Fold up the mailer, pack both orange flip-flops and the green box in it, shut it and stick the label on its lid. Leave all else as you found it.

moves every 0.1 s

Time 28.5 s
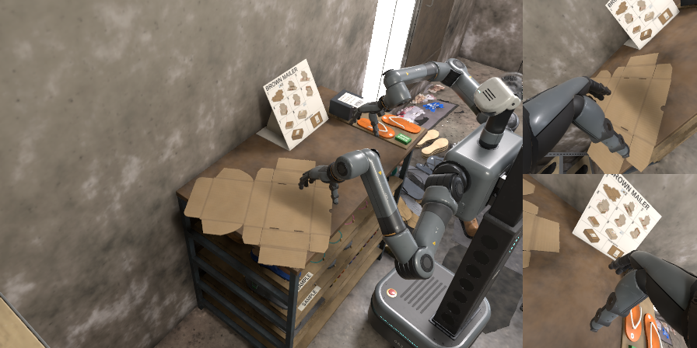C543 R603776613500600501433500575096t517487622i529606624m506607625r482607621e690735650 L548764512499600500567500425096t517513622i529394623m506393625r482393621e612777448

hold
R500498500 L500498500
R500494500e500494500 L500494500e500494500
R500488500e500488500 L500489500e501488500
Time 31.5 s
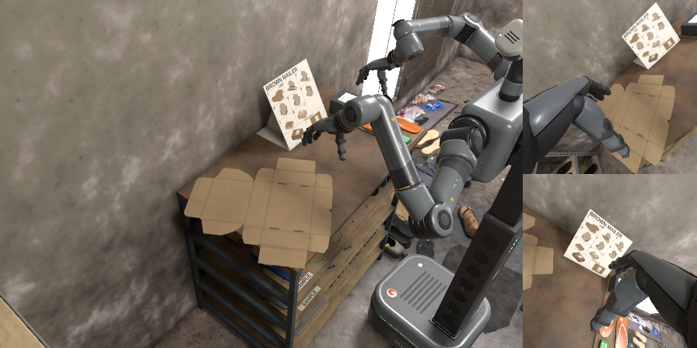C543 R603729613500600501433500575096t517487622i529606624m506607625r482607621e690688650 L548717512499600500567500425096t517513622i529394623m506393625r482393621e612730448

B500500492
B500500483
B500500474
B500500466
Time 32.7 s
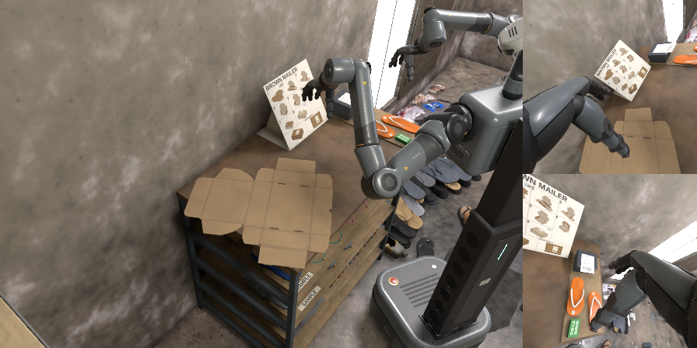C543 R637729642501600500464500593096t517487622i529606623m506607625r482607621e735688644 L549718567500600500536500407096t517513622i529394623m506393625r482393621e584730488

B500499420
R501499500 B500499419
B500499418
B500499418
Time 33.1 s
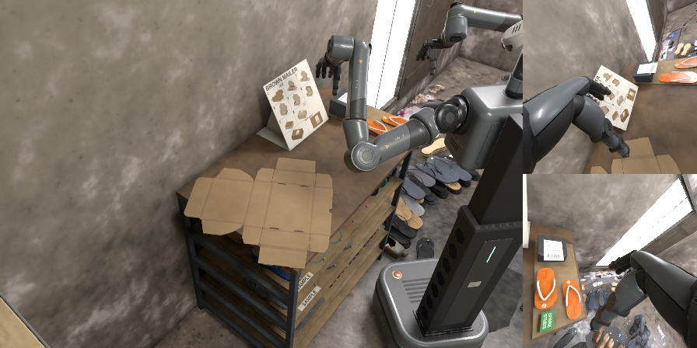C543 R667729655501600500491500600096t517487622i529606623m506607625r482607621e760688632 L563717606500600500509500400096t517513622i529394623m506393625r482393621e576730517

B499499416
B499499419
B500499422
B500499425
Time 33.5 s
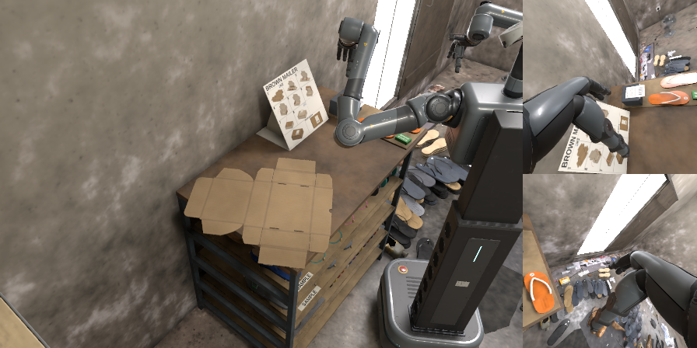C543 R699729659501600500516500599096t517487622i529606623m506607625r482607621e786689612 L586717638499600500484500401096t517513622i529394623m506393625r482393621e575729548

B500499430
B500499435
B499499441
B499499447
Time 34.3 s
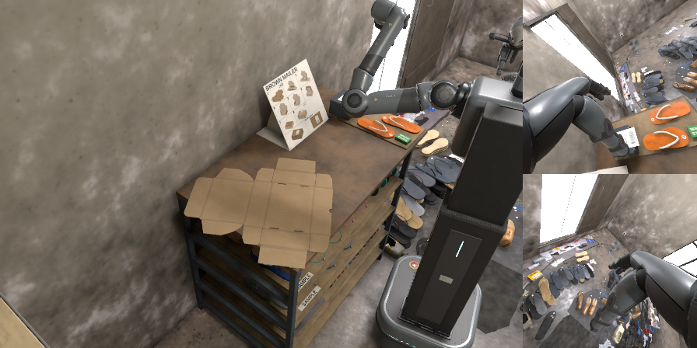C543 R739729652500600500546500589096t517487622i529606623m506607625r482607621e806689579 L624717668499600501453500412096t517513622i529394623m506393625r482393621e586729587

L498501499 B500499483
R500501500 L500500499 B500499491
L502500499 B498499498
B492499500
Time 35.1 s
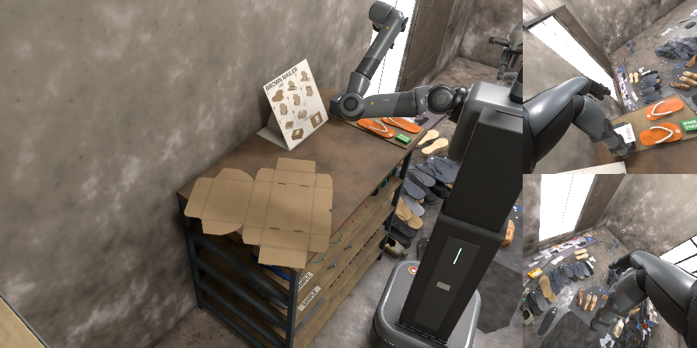C543 R735729642501600499549500587096t517487622i529606623m506607625r482607621e800689568 L622718660500600500451500413096t517513622i529394623m506393625r482393621e581730579

B450501488
B444501488
B439501491
B435501493
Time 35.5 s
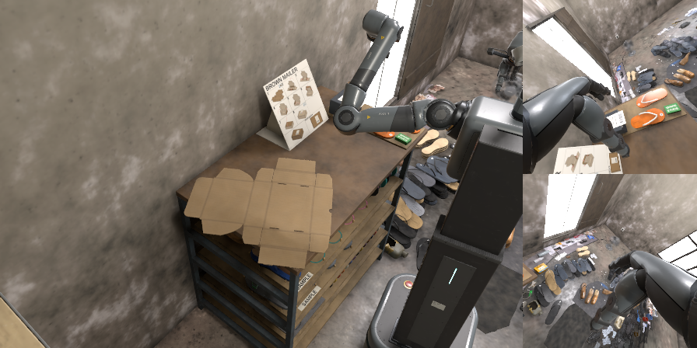C543 R724730620501600499550500587096t517487622i529606623m506607625r482607621e786688548 L611718640500600500450500413096t517513622i529394623m506393625r482393621e570730558

B433502493
B433502494
B433502495
B435502497
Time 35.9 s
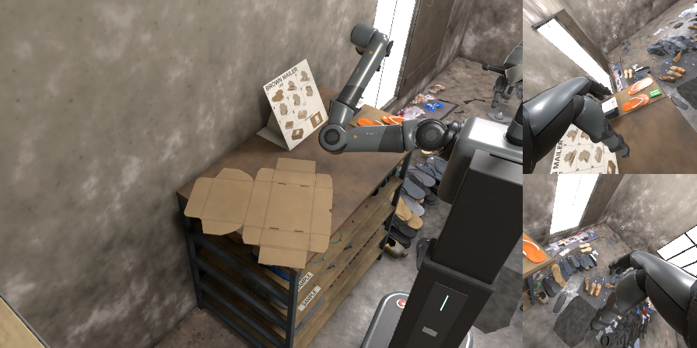C543 R711729592500600500550500586096t517487622i529606623m506607625r482607621e772688521 L598717613500600501449500414096t517513622i529394623m506393625r482393621e556730534

B438502498
B442502500
B447502501
B454502502
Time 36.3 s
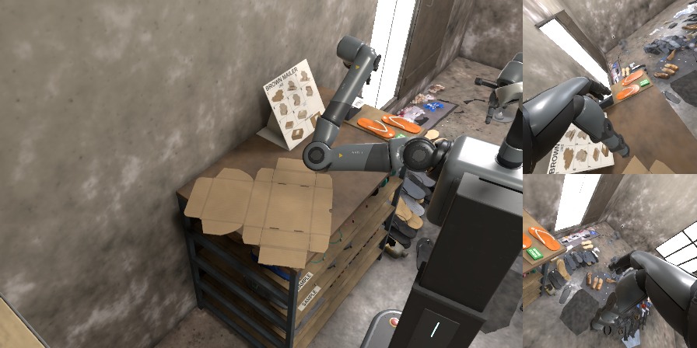C543 R699729572501600500551500586096t517487622i529606623m506607625r482607621e759688498 L586718594500600501449501414096t517513622i529394623m506393625r482393621e543730512

B462501503
B471501504
B480501503
B489501502
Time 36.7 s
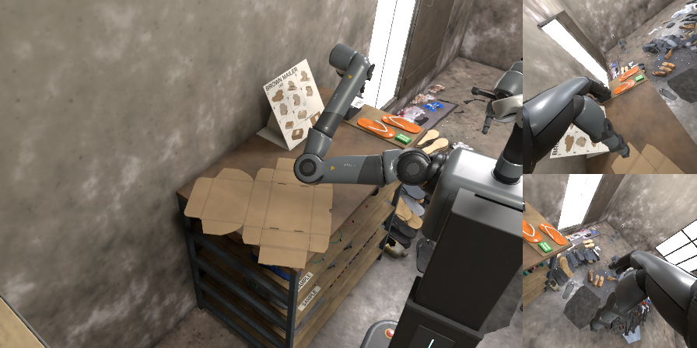C543 R691729558501600500551499586096t517487622i529606623m506607625r482607621e752688486 L578717579500600501449501414096t517513622i529394623m506393625r482393621e536730500

hold
hold
hold
hold
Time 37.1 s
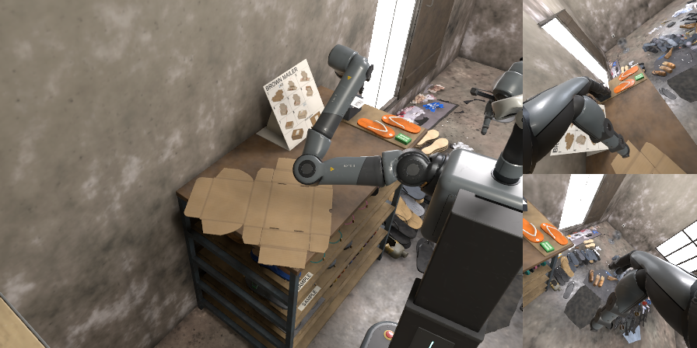C543 R691729558501600500551500586096t517487622i529606623m506607625r482607621e751688486 L577718579500600501449500414096t517513622i529394623m506393625r482393621e535730499

hold
hold
hold
hold
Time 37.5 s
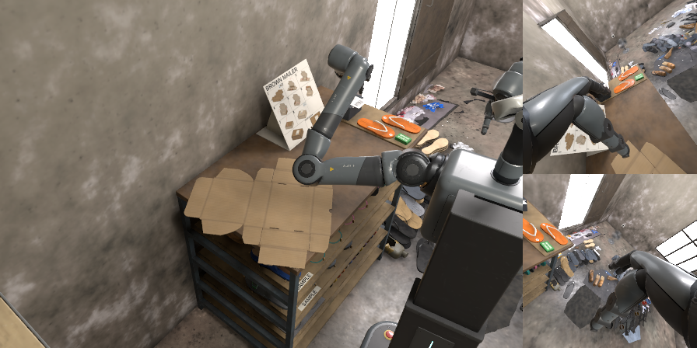C543 R690729558501600500551500586096t517487622i529606623m506607625r482607621e752688486 L577717579500600501449500414096t517513622i529394623m506393625r482393621e535730499

hold
hold
B500500501
B500500506
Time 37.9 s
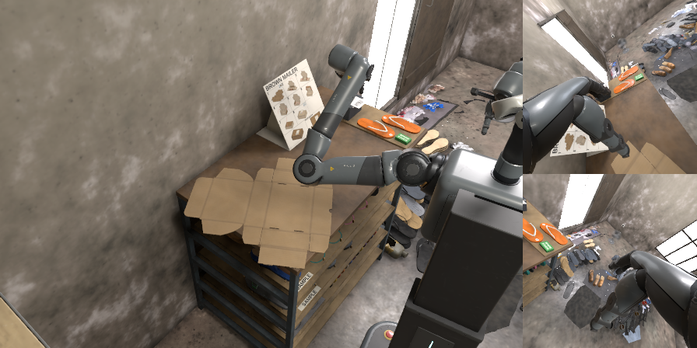C543 R691729558501600500551500586096t517487622i529606623m506607625r482607621e752688486 L577718579500600501449500414096t517513622i529394623m506393625r482393621e535730499

B501500514
B502500522
L499500500 B502500529
B502500534
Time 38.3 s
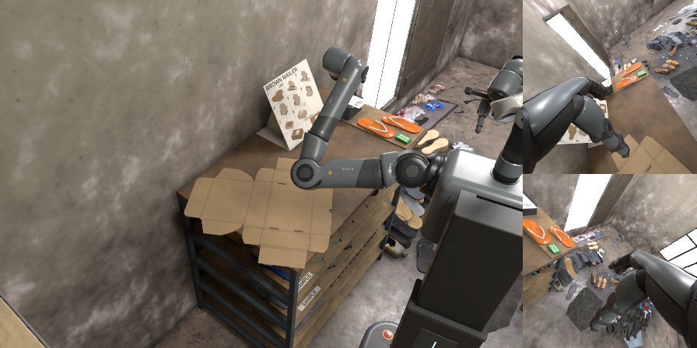C543 R686729560500600500547500588096t517487622i529606623m506607625r482607621e749688492 L572717576500600501453500412096t517513622i529394623m506393625r482393621e533730493

R499500500 L499500499 B503500541
L499500499 B504500547
R499500500 B504500552
B504500557
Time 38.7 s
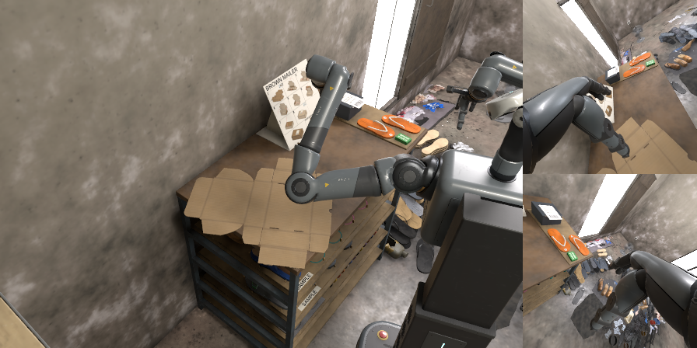C543 R668729567501600500532500595096t517487622i529606623m506607625r482607621e742688508 L552717564500600501467500405096t517513622i529394623m506393625r482393621e527730478

B504500562
L499500499 B504500567
R499499499 B505500571
B505501574
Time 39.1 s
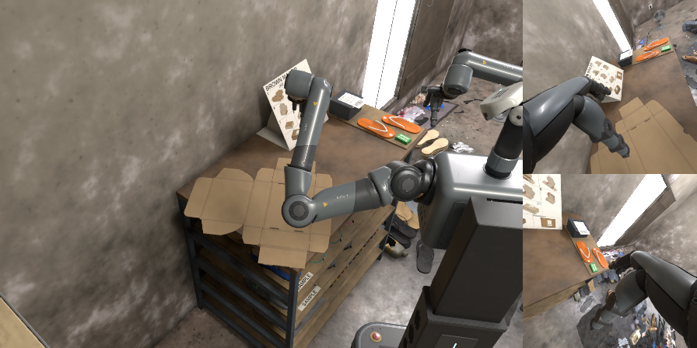C543 R643729571501600500513500599096t517487622i529606623m506607625r482607621e727688529 L530718545500600500487500401096t517513622i529394623m506393625r482393621e524730455

B505501576
B505501579
L500499499 B506501581
B506501582
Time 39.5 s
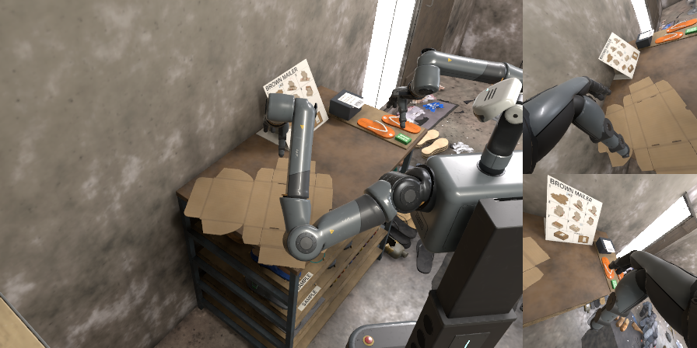C543 R617729569501600500491500600096t517487622i529606623m506607625r482607621e705688548 L512718520500600500509500400096t517513622i529394623m506393625r482393621e526730428

B505501581
B505501581
B505501581
B505501579
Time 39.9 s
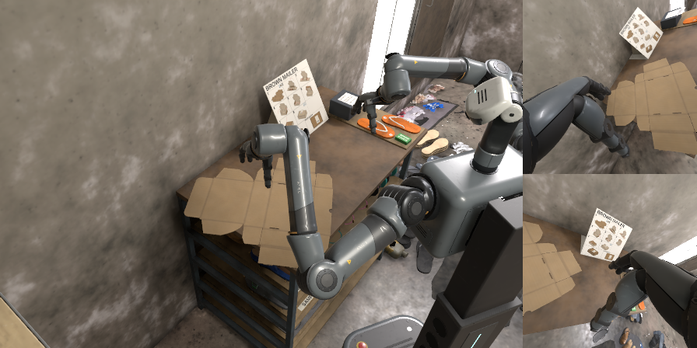C543 R583729559501600500463500593096t517487622i529606623m506607625r482607621e678688563 L497717482499600500537500407096t517513622i529394623m506393625r482393621e534730400

B505501577
B505501574
B505501571
L501500500 B505501567
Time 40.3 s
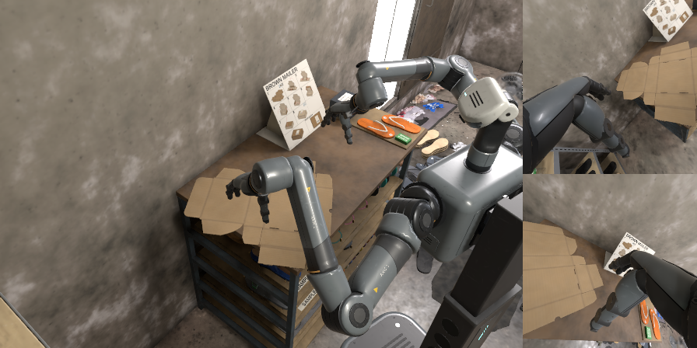C543 R559729544501600500443500582096t517487622i529606623m506607625r482607621e650688569 L493717449499600500557500418096t517513622i529394623m506393625r482393621e548730378

B504501563
B503501557
B503501552
L501499501 B503501548
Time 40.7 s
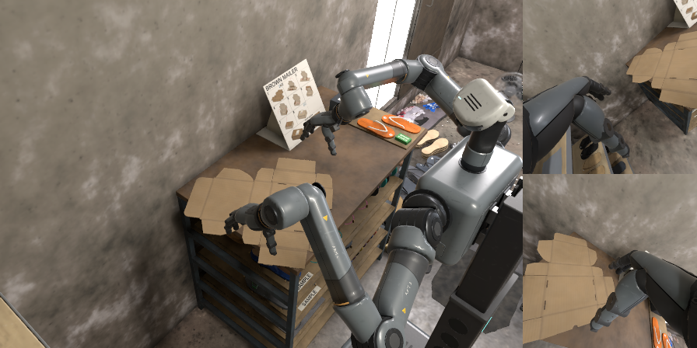C543 R545729530500600501430500572096t517487622i529606623m506607625r482607621e628688570 L495718426499600500570500428096t517513622i529394623m506393625r482393621e563730364

R501500501 B503501542
L500500501 B502501535
L500500501 B501501527
R501500501 B501501521
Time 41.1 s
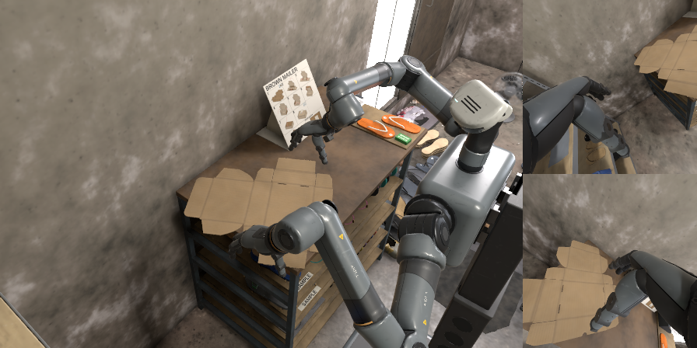C543 R535729517500600501422500562096t517487622i529606623m506607625r482607621e615688568 L499718408499600500578500438096t517513622i529394623m506393625r482393621e572730356

B501501515
R501500501 L500500502 B500501508
hold
hold
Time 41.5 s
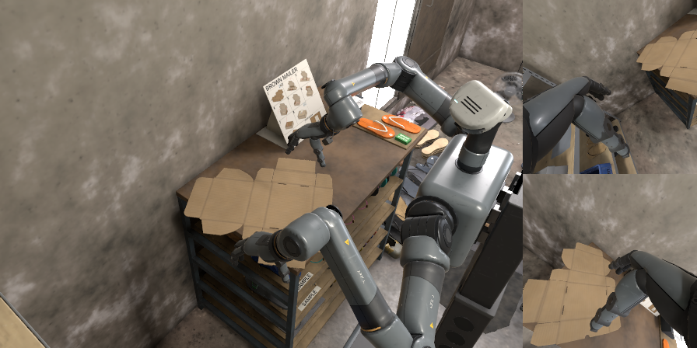C543 R533729515500600501420500560096t517487622i529606623m506607625r482607621e612688568 L500718405499600500580500440096t517513622i529394623m506393625r482393621e575730354

hold
hold
hold
B500500500
Rm500492500r500498500
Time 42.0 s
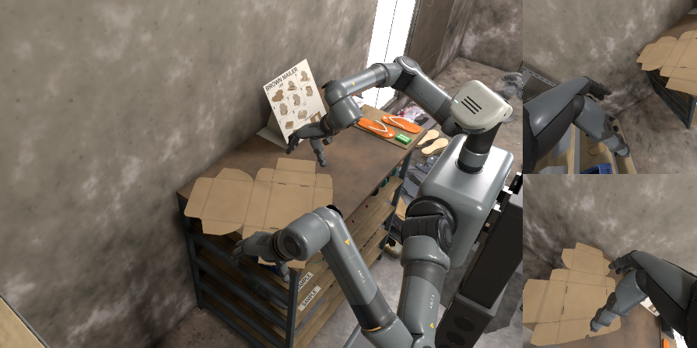C543 R533729515500600501420500560096t517487622i529606623m506607625r482607621e612688568 L500718405499600500580500440096t517513622i529394623m506393625r482393621e575730354

Rm500470495r502475501
Rm500447475r505445485
Ri500499500m500448454r505440460
Rm500468457r502460446
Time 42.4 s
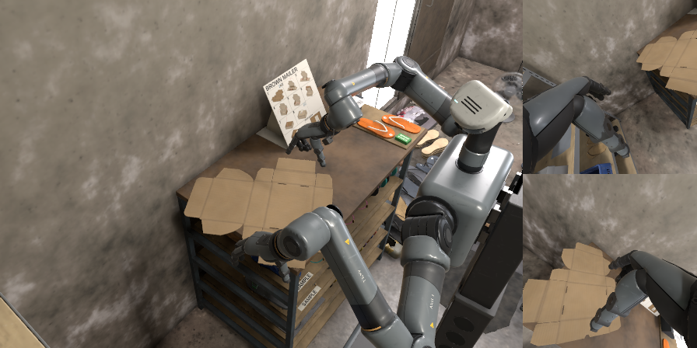C543 R533729515500600501420500560073t517487622i529605624m506549591r487546596e612688568 L500718405499600500580500440096t517513622i529394623m506393625r482393621e575730354

Rr501485464
Rm500498491
Rr500500495
Rr500501496
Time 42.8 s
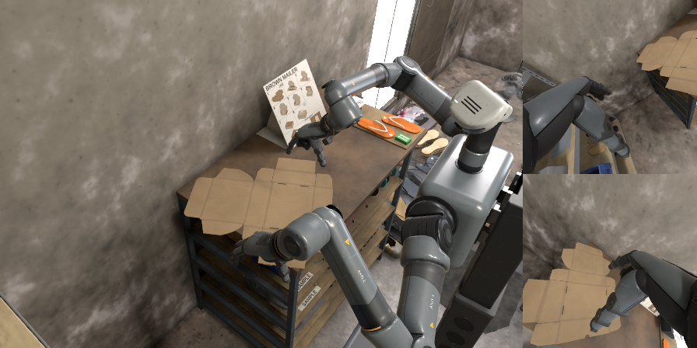C543 R533729515500600501420500560071t517487622i529605624m506544575r487539570e612688568 L500718405499600500580500440096t517513622i529394623m506393625r482393621e575730354

R500501498498500500500
R501504493494500500500
R502507486489500500500e501506503
R502509478484501500500e500509503
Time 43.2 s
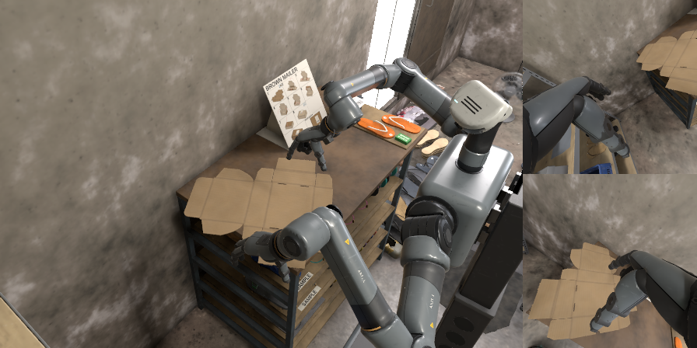C543 R534731510500599488420507560071t517487622i529605624m506544575r487540567e612690568 L500718405499600500580500440096t517513622i529394623m506393625r482393621e575730354

R503509472478502499500e501516506
R505508465472503498500e502519507
R507504460466504497500e503521507
R508497456460507495500e504527508
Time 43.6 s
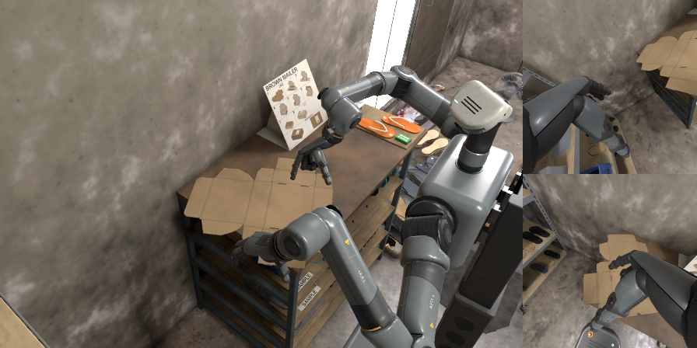C543 R536734492501584446424536554071t517487622i529605624m506544575r487540567e612698571 L500718405499600500580500440096t517513622i529394623m506393625r482393621e575730354

R508487455455510493500e506531509
R506476458450514490500e508533509
R503466466446517486500e510534508
R498456478442519481500e512536507
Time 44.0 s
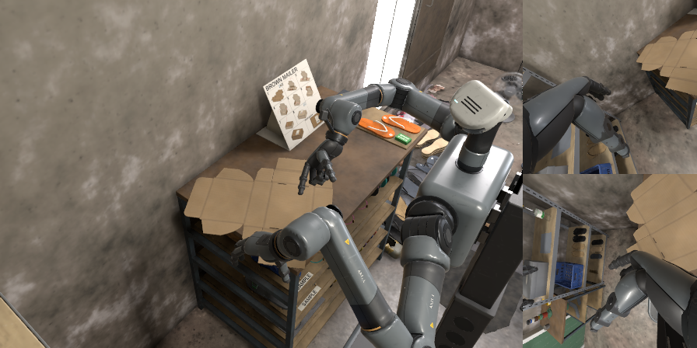C543 R538720473492523403445580523071t517487622i529605624m506544575r487540567e615711574 L500718405499600500580500440096t517513622i529394623m506393625r482393621e575730354

R492448495438521476500e515540506
R483446515435523472500e518541505
R475451537433524468500e521543503
R469463559431523464500e523544500
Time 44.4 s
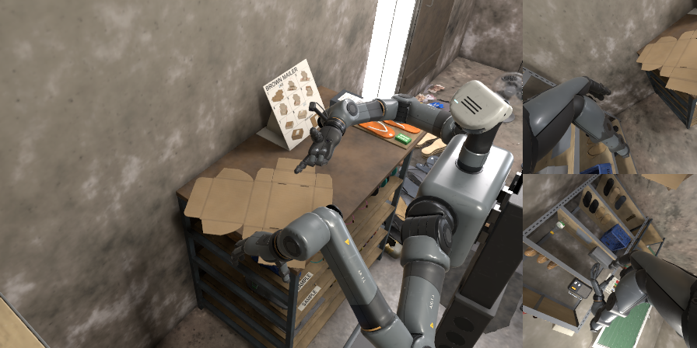C543 R528695483450446432480583448071t517487622i529605624m506544575r487540567e622728576 L500718405499600500580500440096t517513622i529394623m506393625r482393621e575730354

R465480577430523462500e525545497
R465500589430523462500e526542495
R468518595432522465500
R472531593437523469500
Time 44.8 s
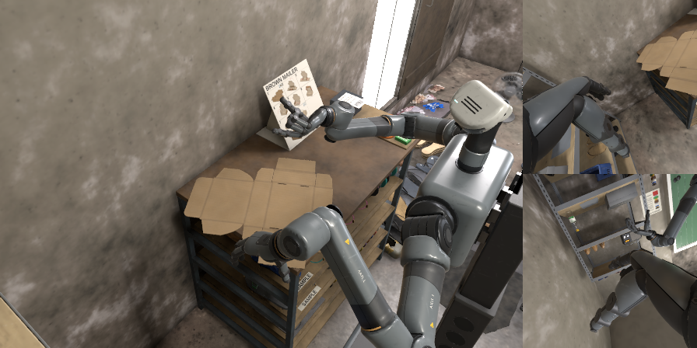C543 R512697525410459515480507402071t517487622i529605624m506544575r487540567e633745575 L500718405499600500580500440096t517513622i529394623m506393625r482393621e575730354

R478540586442523472500e512529487
R484547575448522474500e506526485
R491556564454521474500e503524484
R499564553458520473500e502521484
